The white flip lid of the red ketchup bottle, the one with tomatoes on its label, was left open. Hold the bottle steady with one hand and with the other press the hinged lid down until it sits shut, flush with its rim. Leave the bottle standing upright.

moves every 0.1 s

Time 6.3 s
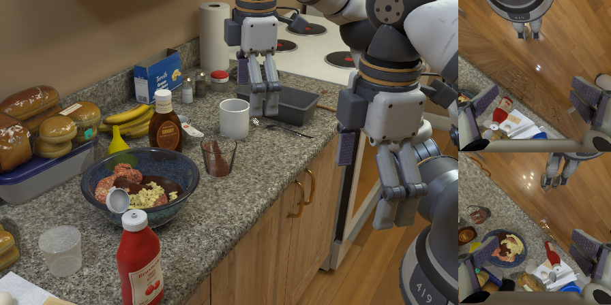C531 R509587439500600500522500403120e560564467 L541587372500600500522500403120e589562337

R500500500500500500460
R496501499499499502460 L496504501500501502500
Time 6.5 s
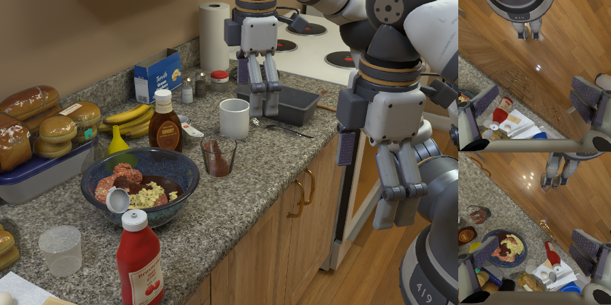C531 R509587439500600500522500403120e560564467 L541587372500600500522500403120e589562337

R490502498497496504460 L489511502501504506500
R483504497495494507500 L482518503502506510500
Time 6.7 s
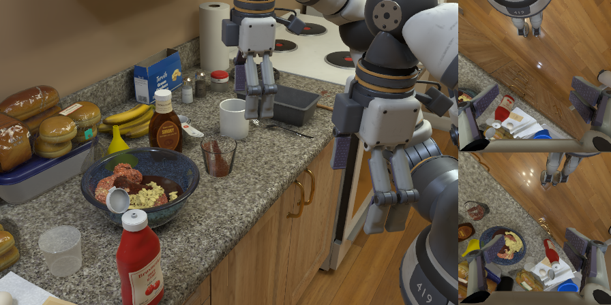C531 R507588439497600498526498403093e560564468 L539590372495600501519502402120e589562336

R476506496493492510460 L476523504503508513500e501505479
R472507496492491513460 L472527505503510516500e497509473
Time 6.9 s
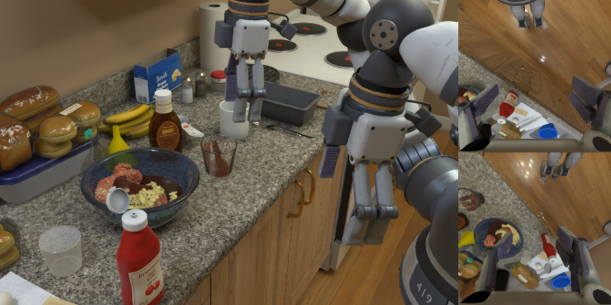C531 R502589438490599492531496405078e560565469 L534595373486599503513505401120e590563332

R471507496491490514460 L470529506503511518500e491514469
R470507495490490514460 L469530506504510518500e487518468
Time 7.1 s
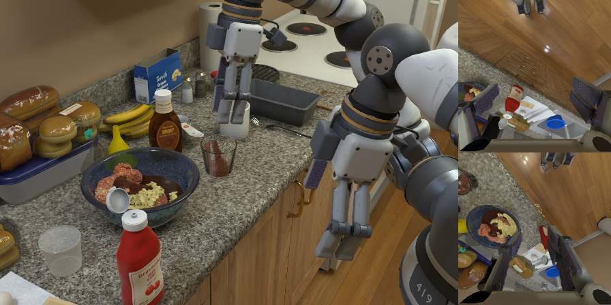C531 R498590437484598487536494407048e559566473 L529599374477597505507507400120e588566326

R470507495490490514460 L468530507504510518500e485521469
R469507494490489514470 L467530507504511519500e489519473
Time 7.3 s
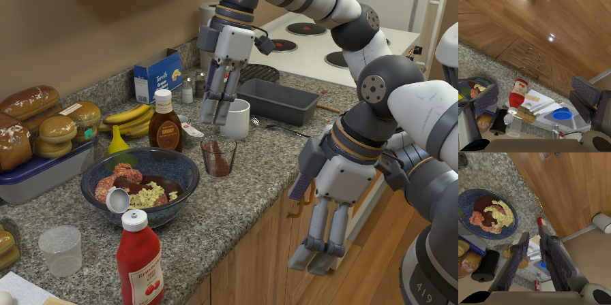C531 R490592436474594478545491411009e558567477 L521607375464593510497510401120e585570321

R470507494491489514500 L468529508504511519500e494516477
R470508494491490513500 L469530507504511518500e493516480
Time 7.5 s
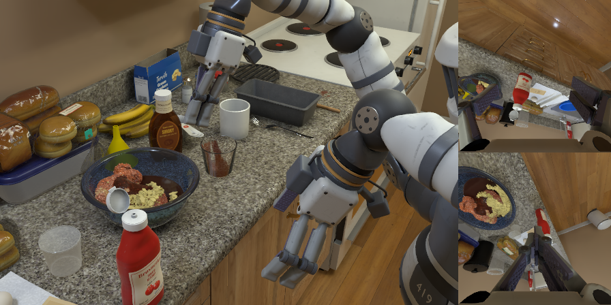C531 R484594434468590470553490416000e557569480 L515613377454587515488511401120e583573316

R470506495490490514500 L469528507504511518500
R470508494490490514500 L468529508504511518500
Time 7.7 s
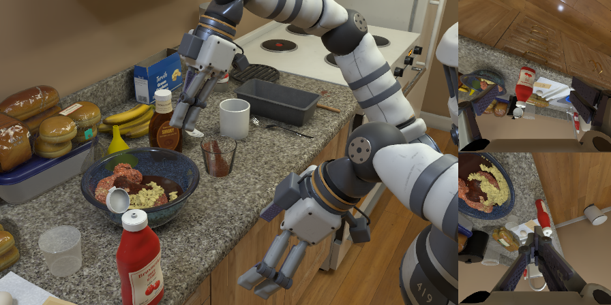C531 R478595433463585462559490420000e555572483 L509618378445581521479511403120e582576313

R470509494490489514500 L468529509504511518500
R470508493490489514500 L468528510504511519500
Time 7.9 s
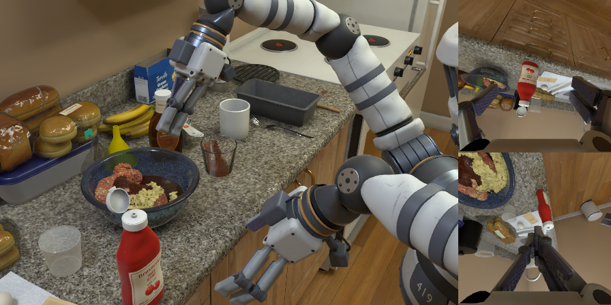C531 R474596432460580456564490424000e553575487 L504623380439575526473511404120e579579311

R470508493490489514500 L468528510504511519500e485519492
R471508492490490514500 L468527511504511518500e481523493
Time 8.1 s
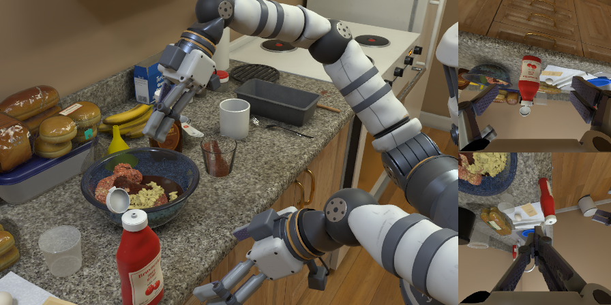C531 R467598430456571446572492431000e550578489 L496630382431564534463508408120e577582310

R471508492490490514500 L468527511504511518500e478528493
R473508491490490513500 L470525512504510517500e476534493
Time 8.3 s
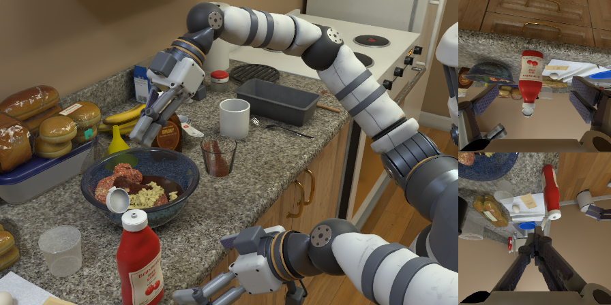C531 R461600429454564438577494437000e547583491 L489635384427555540455506411120e572587309

R475509491491491512500 L473523513504509516500e475540493
R480508491493492511500 L476516512504508514500e478540494
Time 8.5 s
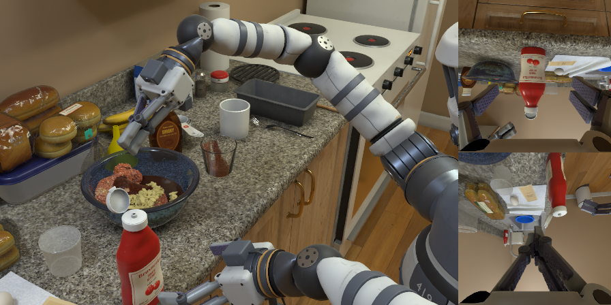C531 R456602427453556432581497442000e543587492 L484639387425547546449503414120e567594308

R486506492494494509500 L480512510503506511500
R492504495496497506500 L487507507502504508500
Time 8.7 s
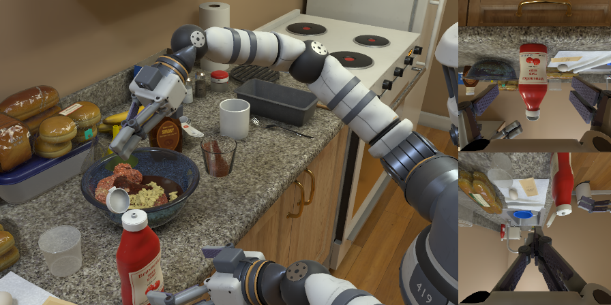C531 R454603425453553429583499445000e541590492 L481641389424543549446501416120e564601307

R497502498
hold
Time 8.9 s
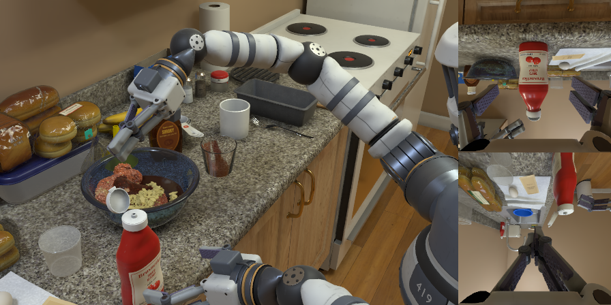C531 R454603425452550428584500445000e541591493 L480641390423539551445500417120e562604307

hold
hold
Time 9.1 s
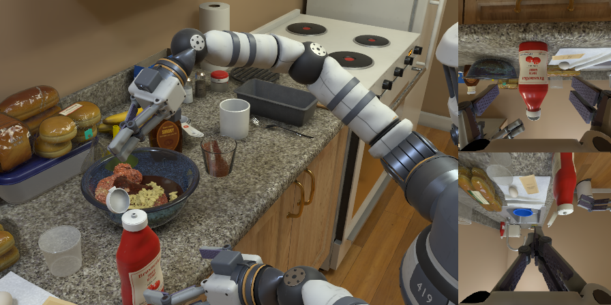C531 R454603425452550428584500445000e541591493 L480641390423539551445500417120e562604307

hold
R499500499 L499501501
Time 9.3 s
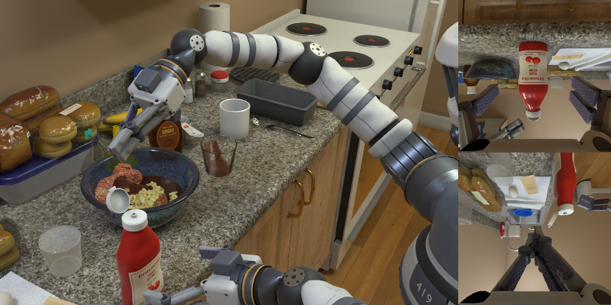C531 R454603425452550428584500445000e541591493 L480642390423539551445500417120e562604307

R498502495500499500500 L493503505
R495505489 L485507510
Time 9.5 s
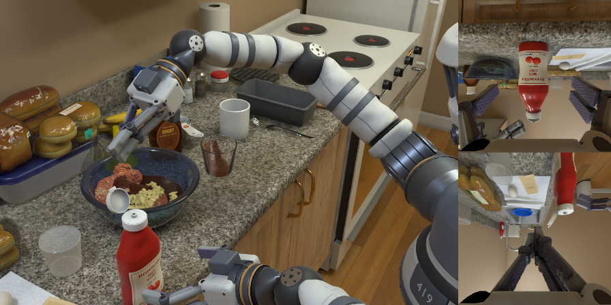C531 R453603424453550428584500446000e540591493 L479642390423539551445500417120e561605307

R491509484 L476511516500499500500
R489511481500499500500 L471514520500499500492
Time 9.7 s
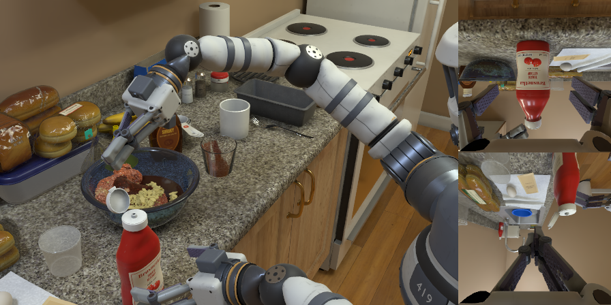C531 R451605420453550427584500446000e538592490 L473645394423539550445500416120e558606311

R488512480 L469515522500499500500
R488512480499499500500 L469515522500498500478
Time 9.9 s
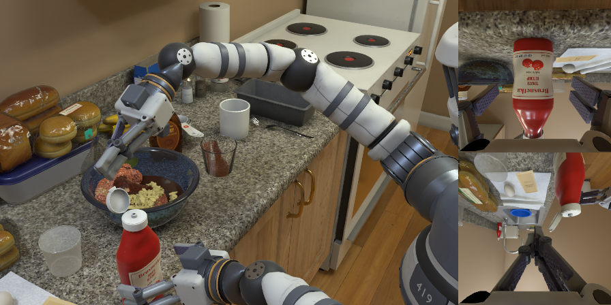C531 R449608416454550427585500447000e536593487 L466648399423540550445500416120e554609318

R490511484 L475512518
R493508489 L482509513
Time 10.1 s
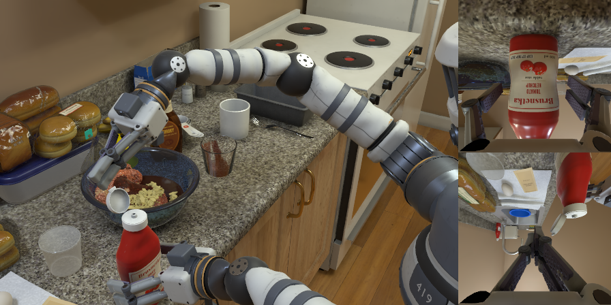C531 R447610413454550426585500447000e534594484 L462650402423540549446500416101e550611324

R497504494 L491505506
hold
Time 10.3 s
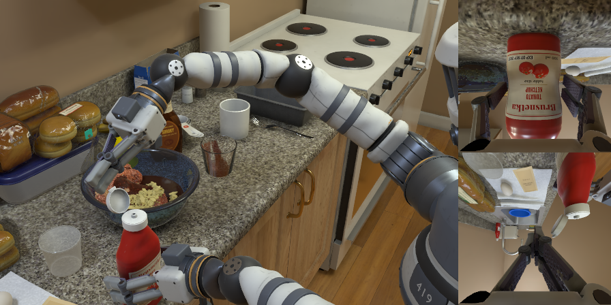C531 R446611412454550426585500447000e533594483 L460651403423540549446500416098e549612326

L499500500
L499500500500500500466
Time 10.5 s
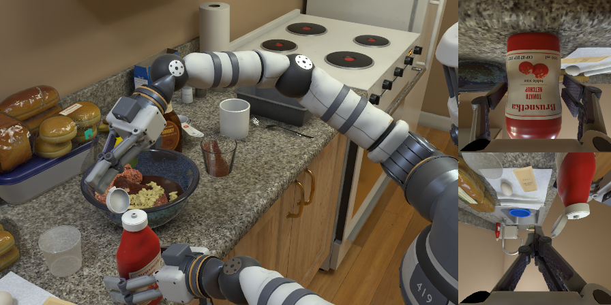C531 R446611412454550426585500447000e533594483 L460651403422539549447500416095e549612326

hold
hold
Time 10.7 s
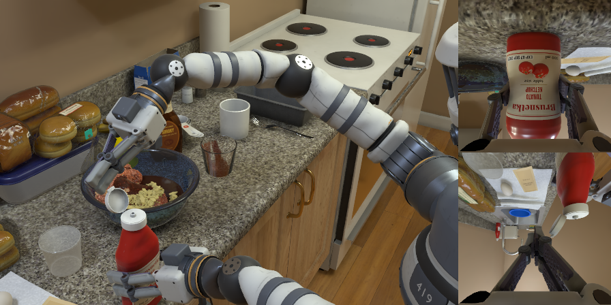C531 R446611412454550426585500447000e533594483 L460651403422539549446500416070e549612327

hold
L500500500
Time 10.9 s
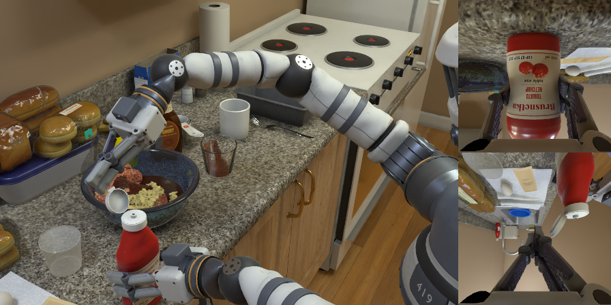C531 R446611412454550426585500447000e533594483 L460651403422539549446500416069e549612327

R500500500500499500500
L500500500500500500490
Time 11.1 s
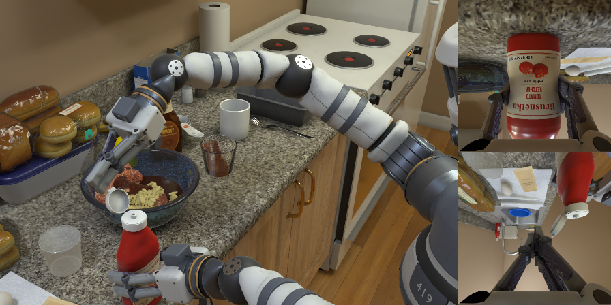C531 R446611412454550426585500447000e533594483 L460651403422539549446500416069e549612326

hold
hold
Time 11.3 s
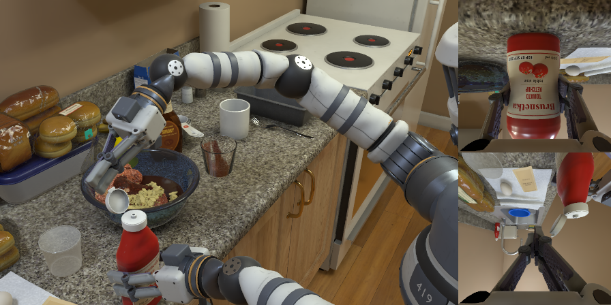C531 R446611412455550426585500448000e533595483 L460651403422539549446500416067e549612326

L500500500500499500504
hold
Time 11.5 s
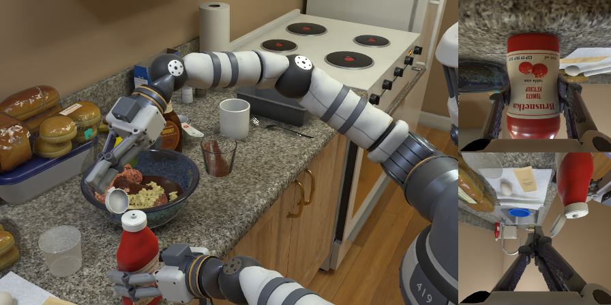C531 R446611412455550426585500448000e533595483 L460651403422539549447500415066e549612326

hold
hold
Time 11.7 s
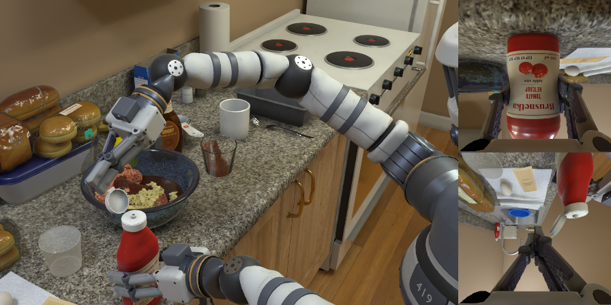C531 R446611412455550426585500448000e533595483 L460651403422539549447500415068e549612326

hold
R507497496
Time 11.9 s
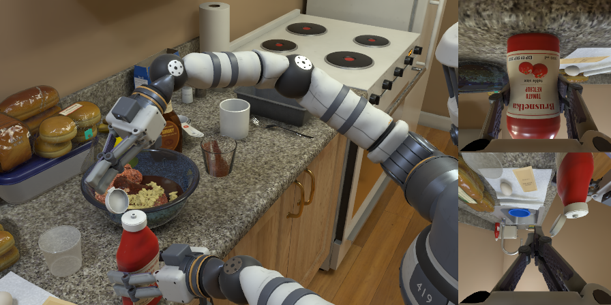C531 R446611412455550426585500448000e533595483 L460651403422539549447500415068e549612326

R513495491
R518493488
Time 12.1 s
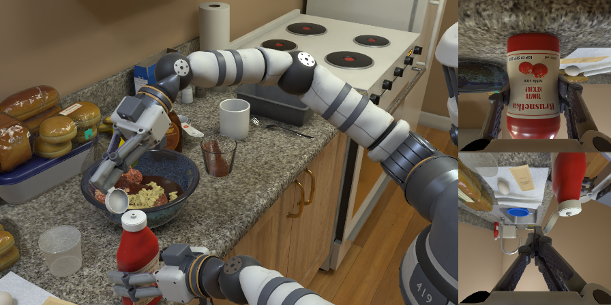C531 R450609410455550426585500448000e534593484 L460651403422539549447500415068e549612326

R519493488
R518495489
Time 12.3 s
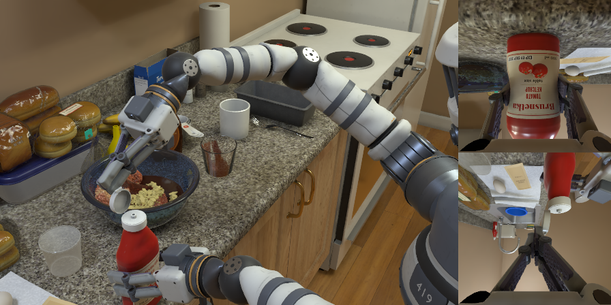C531 R453608407454550426585500448000e536591485 L460651403422539549447500415068e549612326

R517498490
R516503490
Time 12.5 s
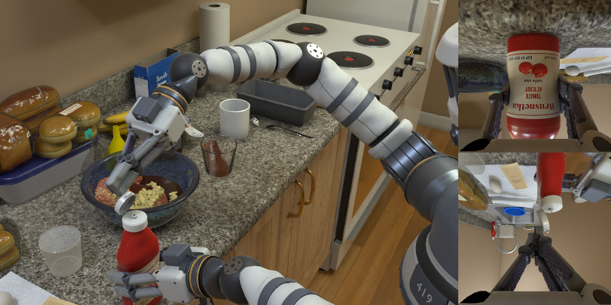C531 R457608405454550426585500447000e538589486 L460651403422539549447500415068e549612326

R514506491
R511508493
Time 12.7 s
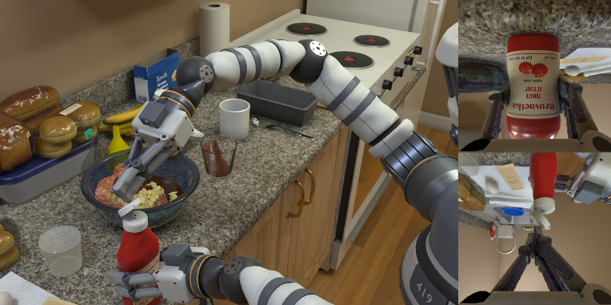C531 R459609404454550426585500448000e539588486 L460651403422539549447500415068e549612326

R509509495
R506511496
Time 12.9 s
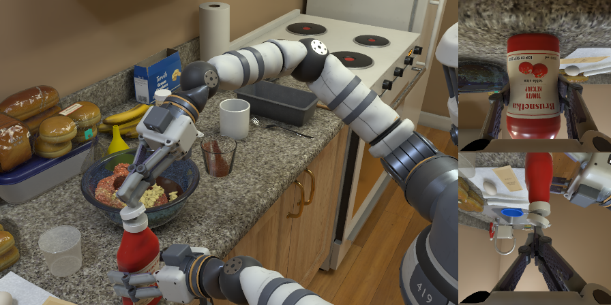C531 R461611403454550426585500448000e540588487 L460651403422539549447500415068e549612326

R504510497
R502510499
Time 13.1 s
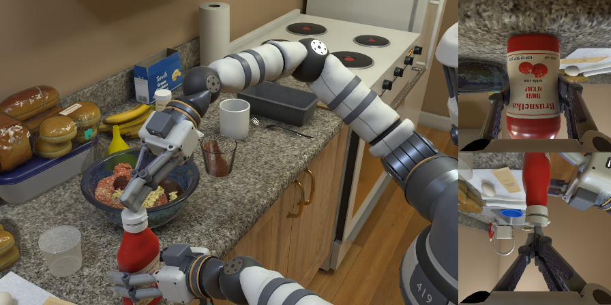C531 R462613402455550426585500448000e540588488 L460651403422539549447500415068e549612326

R501510500
hold
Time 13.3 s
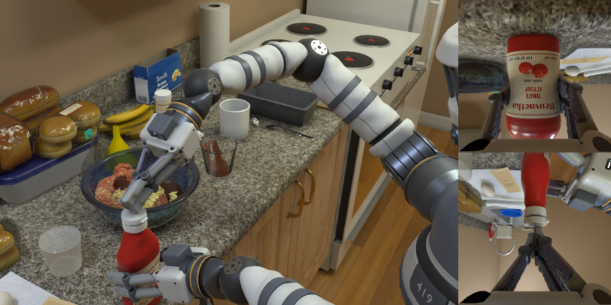C531 R462613402454549426585500448000e540588488 L460651403422540549447500415068e549612326

hold
R499508500502500499500
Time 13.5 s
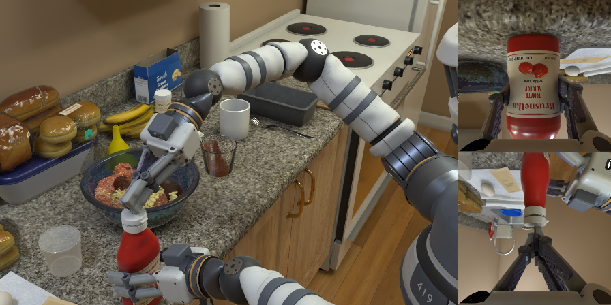C531 R462613402454548425585500448000e540588488 L460651403422540549447500415068e549612327

hold
hold
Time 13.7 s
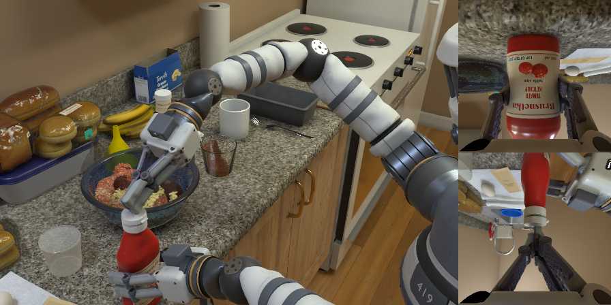C531 R462613402454549426585500447000e540588488 L460651403422540549447500415068e549612327

L499499500500500500528
hold
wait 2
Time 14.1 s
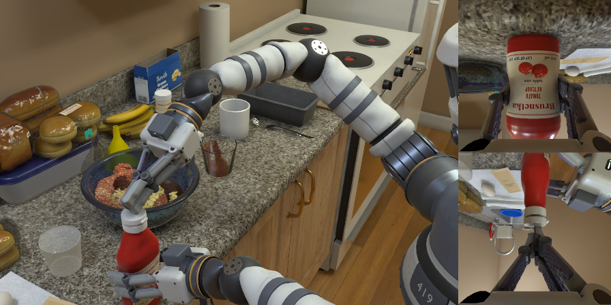C531 R462613402454549426585500447000e540588488 L460651403422540549447500415068e549612327

hold
hold
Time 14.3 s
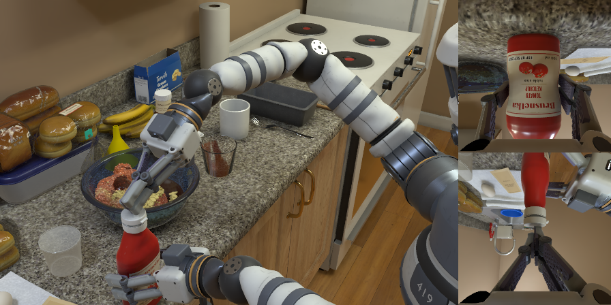C531 R462613402454549426585500447000e540588488 L460651403422540549447500415093e549612327

L500499500
hold
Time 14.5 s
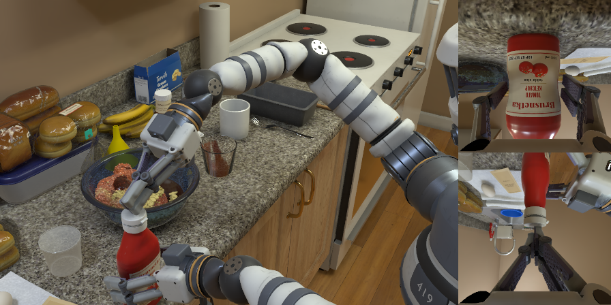C531 R462613402454549426585500447000e540588488 L460651403422540549447500415096e549612327

R500502500 L503497498500500500524
R500494501e499500499 L511493492
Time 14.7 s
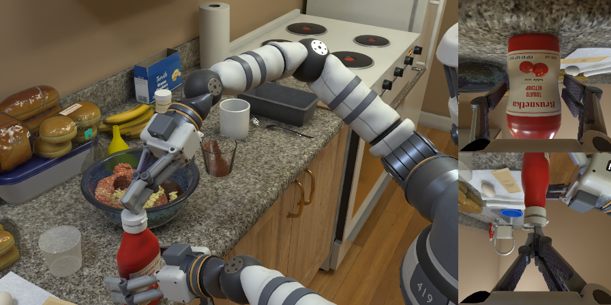C531 R462613402454549426585500447000e540588488 L460651403422540549447500415099e549612326

R503483505501500499540 L522488485
R507470512500500500540 L533483478
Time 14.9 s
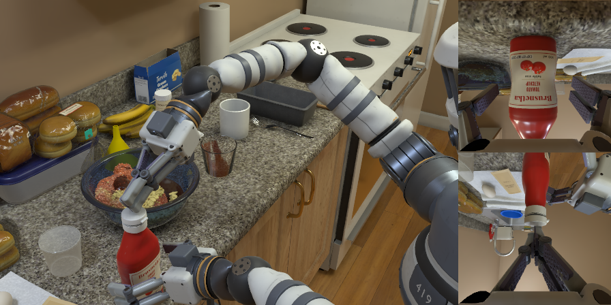C531 R462613403455550426585500448000e540588488 L463650401422540548447500415120e551611321

R513463519500500501540 L541478475
R517470526500500500540 L543479474500501500500
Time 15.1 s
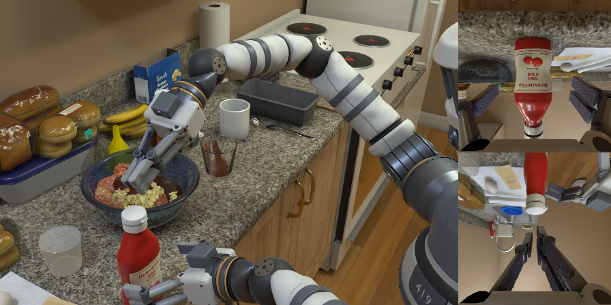C531 R464605405454550426585500447008e543586491 L470646397422539548447500415120e556608314

R516479527500500499540 L538482476e529483469
R513487523500500499540 L529487482e524485478
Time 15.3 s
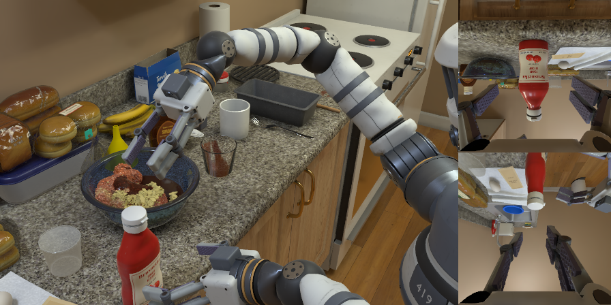C531 R468599412454549426585500447053e547585494 L480640390422539549447499415120e562605307

R508493515501500500540 L519492489e516490487
R504499506501500500540 L508497495e508495494
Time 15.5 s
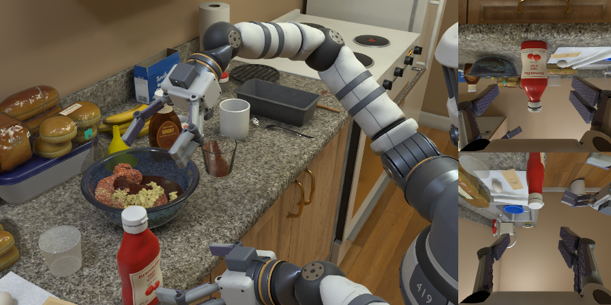C531 R470597416454549426585500447093e549585497 L485638388422539549447500415120e565603304

R500501501500500499527 Le502498499
L499501500
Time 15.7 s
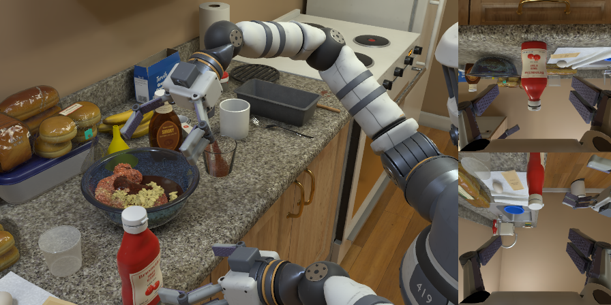C531 R470597416454550426585500447120e550585497 L485638387422539549447500415120e566602303

hold
hold
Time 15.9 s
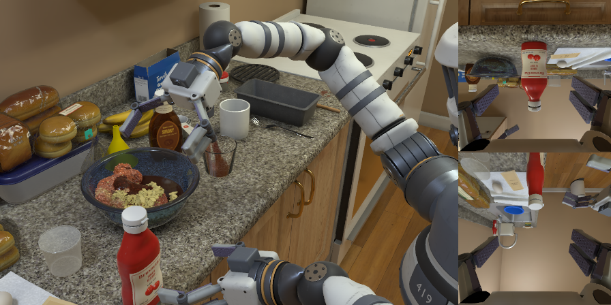C531 R470597416454550426585500447120e549585497 L485638387422539549447500415120e566602303

hold
hold
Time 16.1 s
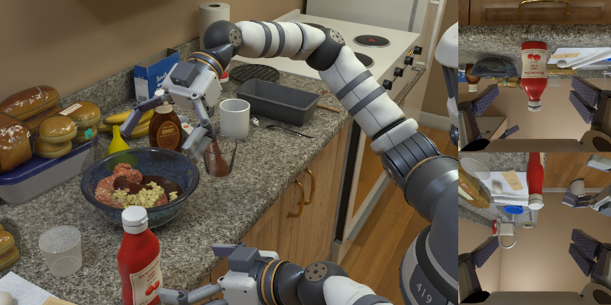C531 R470597416454550426585500447120e549585497 L485638387422539549447500415120e566602303

hold
hold
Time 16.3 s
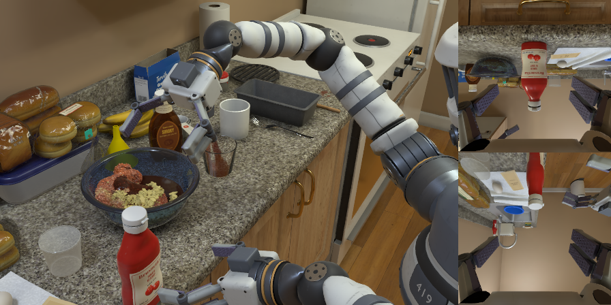C531 R470597416454550426585500447120e549585497 L485638387422539549447500415120e566602303

hold
hold
